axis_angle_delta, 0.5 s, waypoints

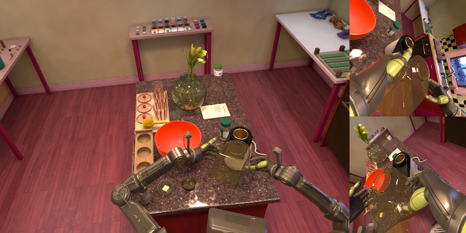R 493 -45 1246, 14 86 -49, 88 -34 -34, 51, tips 15 14 125, 21 79 125, 4 80 125, -12 80 122, -27 82 109. L 508 91 1270, 5 -98 -19, -88 -14 46, 0, tips 65 -96 79, 23 -80 105, 5 -83 111, -13 -78 106, -31 -68 92. Base. Camera -341 28 2267, 71 23 -66, 24 -97 -7

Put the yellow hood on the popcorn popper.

right position: 8.8 0.1 3.3; rotation: 0.36 -0.17 0.92 1.1; gripper: 5.2; thumb: 0.4 -0.2 -0.1; index: 0.2 -0.2 0.1; middle: 0.0 0.0 0.0; ring: 0.0 0.0 0.0; little: 0.0 0.1 0.0
left position: 8.1 -1.4 3.3; rotation: -0.70 0.13 -0.71 1.3; thumb: 0.0 0.0 0.0; middle: 0.0 0.0 0.4; ring: 0.0 0.0 0.0; little: -0.1 -0.1 0.1
base: 0.0 0.0 0.0
